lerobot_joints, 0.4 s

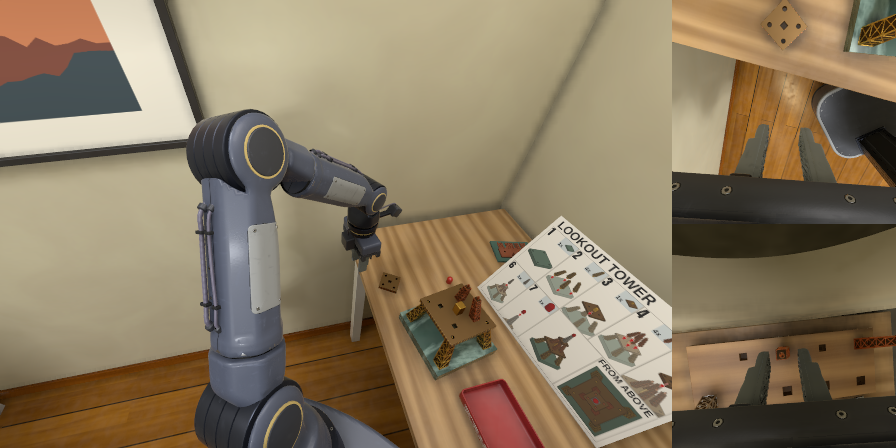R joints 48 42 -4 65 -23 42 5, 421 -698 131, 10 -29 -95, -69 -71 14, 27. L joints 8 30 2 100 -27 51 -22, 467 277 181, 0 0 -100, -54 -84 0, 30. Torso joints 585. Base. Camera 39 46 801, 58 41 -71, 58 -82 0
{"right_j1.pos": 47.8, "right_j2.pos": 42.3, "right_j3.pos": -4.2, "right_j4.pos": 65.3, "right_j5.pos": -23.0, "right_j6.pos": 41.7, "right_j7.pos": 4.7, "right_grip.pos": 25, "left_j1.pos": 8.0, "left_j2.pos": 30.1, "left_j3.pos": 1.8, "left_j4.pos": 100.1, "left_j5.pos": -27.4, "left_j6.pos": 50.9, "left_j7.pos": -21.8, "left_grip.pos": 27, "t1.pos": 584.8, "forward.pos": 0.0, "left.pos": 0.0, "turn_left.pos": 0.0}

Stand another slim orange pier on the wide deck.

{"right_j1.pos": 49.4, "right_j2.pos": 45.0, "right_j3.pos": -2.8, "right_j4.pos": 65.3, "right_j5.pos": -24.9, "right_j6.pos": 39.1, "right_j7.pos": 5.8, "right_grip.pos": 25, "left_j1.pos": 8.0, "left_j2.pos": 30.0, "left_j3.pos": 1.8, "left_j4.pos": 100.1, "left_j5.pos": -27.4, "left_j6.pos": 51.0, "left_j7.pos": -21.8, "left_grip.pos": 27, "t1.pos": 584.4, "forward.pos": 0.0, "left.pos": 0.0, "turn_left.pos": 0.0}
